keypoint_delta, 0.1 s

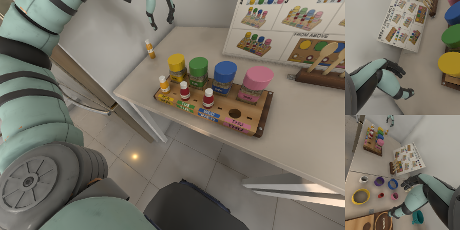R 601 59 -68, 0 100 0, -28 0 96, 64, tips 12 1 105, 18 78 105, 4 78 105. L -66 156 454, -10 97 21, -88 1 -47, 40, tips 13 -13 104, 18 -66 105, 4 -66 105. Base. Head 33 40. Camera 1150, -17 84 52, 98 20 0

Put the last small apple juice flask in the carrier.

R500500500502500496499500504t500500500i500500500 L504493562490499475475499511t499501500m500500500 B500500500
